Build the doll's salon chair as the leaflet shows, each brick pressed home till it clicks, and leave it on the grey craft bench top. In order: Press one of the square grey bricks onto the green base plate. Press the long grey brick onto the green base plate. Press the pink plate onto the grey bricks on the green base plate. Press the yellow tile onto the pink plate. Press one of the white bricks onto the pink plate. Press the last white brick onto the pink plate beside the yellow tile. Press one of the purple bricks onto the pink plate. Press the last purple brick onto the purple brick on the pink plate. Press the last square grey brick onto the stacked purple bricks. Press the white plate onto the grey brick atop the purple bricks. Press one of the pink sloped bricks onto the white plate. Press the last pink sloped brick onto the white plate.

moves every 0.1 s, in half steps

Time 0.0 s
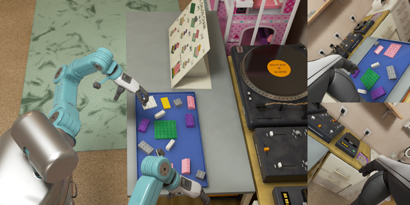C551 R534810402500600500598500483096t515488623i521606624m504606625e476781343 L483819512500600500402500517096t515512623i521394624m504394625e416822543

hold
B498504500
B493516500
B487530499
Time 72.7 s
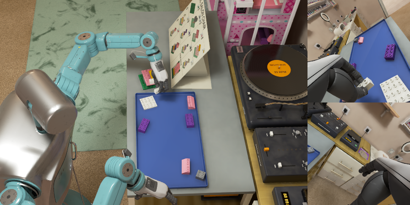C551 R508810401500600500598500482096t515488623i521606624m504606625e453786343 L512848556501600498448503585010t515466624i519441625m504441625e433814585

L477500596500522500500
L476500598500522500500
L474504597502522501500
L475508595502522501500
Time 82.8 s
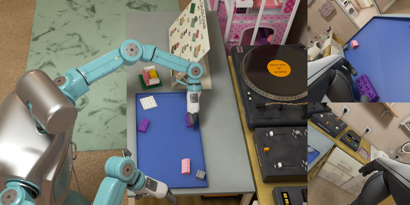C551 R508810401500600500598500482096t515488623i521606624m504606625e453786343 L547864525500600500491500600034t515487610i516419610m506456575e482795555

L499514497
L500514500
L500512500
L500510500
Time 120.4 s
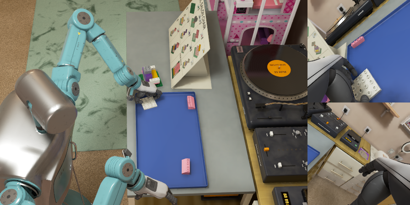C551 R508810401500600500598500482096t515488623i521606624m504606625e453786343 L501869551499600500406499466034t515487609i516419611m506456574e431781583

L500512500501500498500
hold
hold
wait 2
L500502500t500497497i500503497
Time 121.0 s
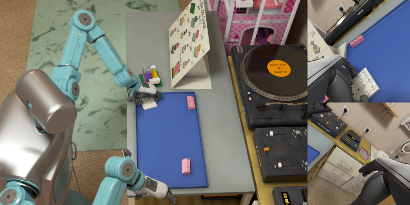C551 R508810401500600500598500482096t515488623i521606624m504606625e453786343 L501870551500600500406500466034t515487609i516419610m506456574e431783583

L500504500t501495497i501505497
Lt501494497i501505497
Li501504499
Lt500499500i500502499
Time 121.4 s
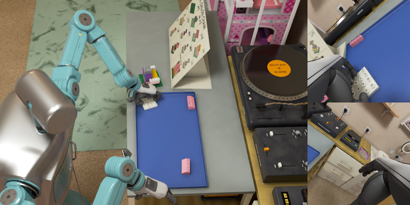C551 R508810401500600500598500482096t515488623i521606624m504606625e453786343 L501870551500600500406500466029t516483607i516421608m506456574e431783583

L500498500t499497500i500505499m500500498
L500486500t500495499i501507498m500500497
L500468500t500494499
L500444500t500493498i501507498m500500497
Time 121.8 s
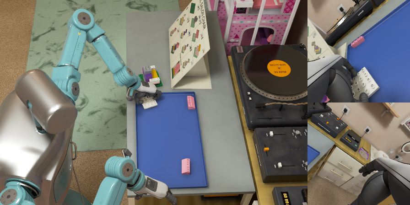C551 R508810401500600500598500482096t515488623i521606624m504606625e453786343 L501867551500600500406500466030t516484607i516422608m506456572e430781583

L500424500m500500497
L500416500
L501420503m500500497
L501438516
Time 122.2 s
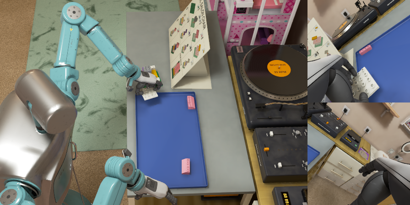C551 R508810401500600500598500482096t515488623i521606624m504606625e453786343 L501851551500600500406500466029t516483607i516421608m506456569e423768578

L499460536500502500500m500500497
L496482563500504500500
L496496586500506500500m500500497
L495500599499506502500
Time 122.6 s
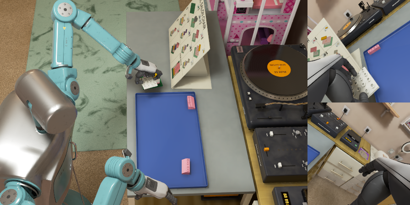C551 R508810401500600500598500482096t515488623i521606624m504606625e453786343 L500846563500600500405500469029t516483607i516421608m506456566e416761574

L494500601499506502500
L495500592500506500500m500499498
L496500577501504498500
L497504548
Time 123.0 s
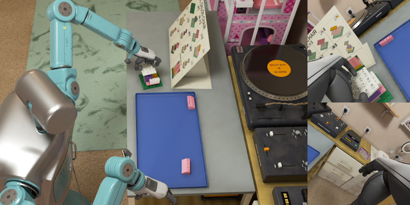C551 R508810401500600500598500482096t515488623i521606624m504606625e453786343 L499846582500600500404500472030t516483607i516421608m506455563e415759572

L500508522
L501506507502502501500
hold
hold
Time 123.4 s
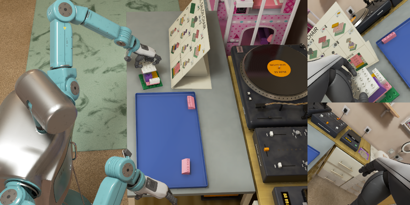C551 R508810401500600500598500482096t515488623i521606624m504606625e453786343 L499847585500600500404500473030t516483607i516421608m506455563e415760573

hold
L498502499500504500500
L497504501497508501500
L497506501
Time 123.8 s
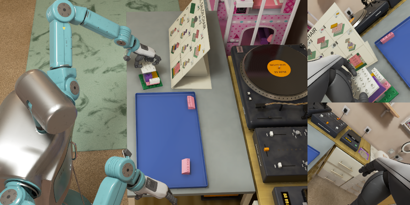C551 R508810401500600500598500482096t515488623i521606624m504606625e453786343 L499847585500600500403500476030t516483607i516421608m506455563e414762574

L500506500
L500506500
hold
hold
L497500501
